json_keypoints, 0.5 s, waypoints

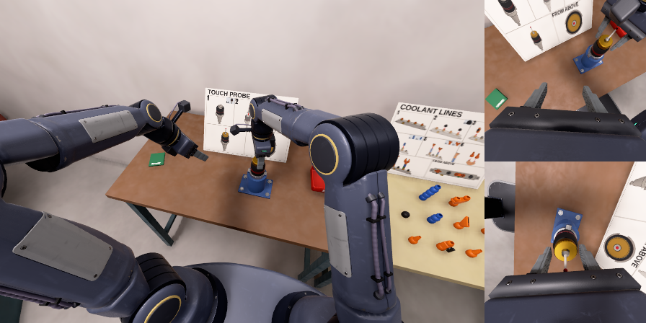R 520 39 187, 0 0 -100, 96 27 0, 54. L 451 241 269, 41 -29 -87, -58 -82 0, 70. Base. Head 10 50. Camera 48 15 744, 63 11 -77, 18 -98 0
{"right": {"points": [520.2, 38.5, 307.3, 484.2, 28.9, 187.3, 555.5, 49.0, 187.2]}, "left": {"points": [401.3, 275.4, 373.0, 424.5, 203.9, 269.1, 476.5, 277.5, 269.2]}, "base": [0.0, 0.0, 0.000], "head": [0.181, 0.880]}

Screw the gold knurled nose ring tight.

{"right": {"points": [519.6, 39.6, 306.6, 512.6, 2.9, 186.8, 525.9, 75.8, 186.5]}, "left": {"points": [401.5, 275.3, 372.9, 424.6, 204.0, 269.0, 476.6, 277.5, 269.1]}, "base": [0.0, -0.1, 0.000]}
